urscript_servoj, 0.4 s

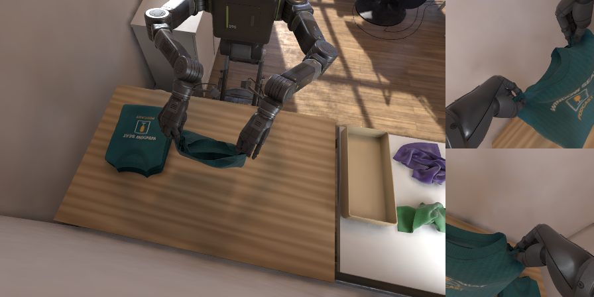R joints 107 13 -92 55 -123 71 -119, 719 -116 367, 26 -7 -96, 93 -23 27, 0, tips 15 41 125, 21 53 126, 1 50 126, -13 47 121, -28 49 109. L joints 97 22 -73 56 73 -57 13, 715 116 363, 25 -11 -96, -89 37 -27, 0, tips 22 -51 121, 22 -66 127, 4 -44 125, -12 -56 122, -32 -65 113. Torso joints 310. Base. Camera 1035 118 1070, -39 -9 -92, -20 98 -1
servoj([1.8648, 0.2317, -1.6090, 0.9599, -2.1534, 1.2330, -2.0826]) # right
rq_move(255) # right
set_thumb([0.015, 0.041, 0.125]) # right
set_index([0.021, 0.053, 0.126]) # right
set_middle([0.001, 0.050, 0.126]) # right
set_ring([-0.013, 0.047, 0.121]) # right
set_little([-0.028, 0.049, 0.109]) # right
servoj([1.6974, 0.3914, -1.2656, 0.9829, 1.2698, -0.9984, 0.2201]) # left
rq_move(255) # left
set_thumb([0.022, -0.051, 0.121]) # left
set_index([0.022, -0.066, 0.127]) # left
set_middle([0.004, -0.044, 0.125]) # left
set_ring([-0.012, -0.056, 0.122]) # left
set_little([-0.032, -0.065, 0.113]) # left
set_torso([0.310])
set_base([0.000, 0.000, 0.0000])

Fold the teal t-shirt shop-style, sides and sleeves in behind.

servoj([1.8482, 0.1595, -1.6013, 0.7746, -2.1344, 1.1647, -2.1800]) # right
set_thumb([0.020, 0.079, 0.104]) # right
set_index([0.019, 0.028, 0.114]) # right
set_middle([0.005, 0.039, 0.120]) # right
set_little([-0.028, 0.050, 0.109]) # right
servoj([1.7065, 0.2946, -1.2445, 0.7889, 1.2984, -0.9730, 0.1051]) # left
set_thumb([0.017, -0.055, 0.118]) # left
set_index([0.021, -0.052, 0.123]) # left
set_middle([0.005, -0.042, 0.123]) # left
set_little([-0.031, -0.065, 0.113]) # left
set_base([-0.023, 0.004, 0.0004])
